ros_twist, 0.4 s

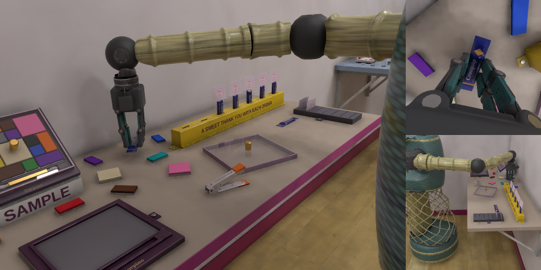R 749 345 51, 0 0 -100, -39 -92 0, 26. Base. Camera -159 508 388, 87 -35 -35, -39 -92 -5

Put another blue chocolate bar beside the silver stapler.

twist: {linear: {x: -0.136, y: -0.133, z: 0.061}, angular: {x: 0.01, y: 0.00, z: 1.01}}
gripper: {position: 0.024}
cmd_vel: {linear: {x: 0.000, y: 0.000}, angular: {z: 0.000}}
